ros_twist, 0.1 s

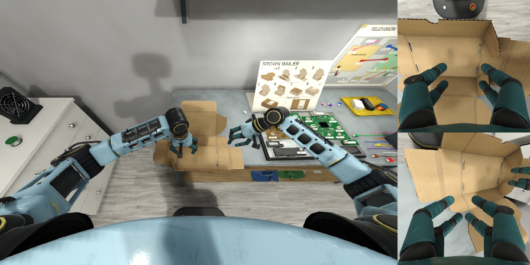R 448 -168 116, 4 53 -85, 1 85 53, 30, tips 19 -24 131, 19 22 131, -19 10 131, -19 -10 131. L 410 64 102, 4 -3 -100, 2 100 -3, 59, tips 18 38 131, 19 -38 131, -19 -38 131, -19 38 131. Base. Head 0 56. Camera 124 -2 669, 56 0 -83, 0 -100 0

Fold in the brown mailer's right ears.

right_twist: {linear: {x: 0.172, y: -0.025, z: -0.117}, angular: {x: 0.59, y: -0.05, z: -0.01}}
right_gripper: {position: 0.021}
right_thumb: {thumb_x: 0.000, thumb_y: 0.016, thumb_z: 0.001}
right_index: {index_x: 0.000, index_y: -0.027, index_z: 0.006}
right_middle: {middle_x: 0.000, middle_y: 0.000, middle_z: 0.000}
right_ring: {ring_x: 0.000, ring_y: 0.000, ring_z: 0.000}
left_twist: {linear: {x: -0.003, y: -0.040, z: -0.147}, angular: {x: 0.00, y: 0.00, z: 0.00}}
left_gripper: {position: 0.059}
left_thumb: {thumb_x: 0.000, thumb_y: 0.000, thumb_z: 0.000}
left_index: {index_x: 0.000, index_y: 0.000, index_z: 0.000}
left_middle: {middle_x: 0.000, middle_y: 0.000, middle_z: 0.000}
left_ring: {ring_x: 0.000, ring_y: 0.000, ring_z: 0.000}
cmd_vel: {linear: {x: 0.000, y: 0.000}, angular: {z: 0.00}}
head: {pan: 0.00, tilt: 0.00}
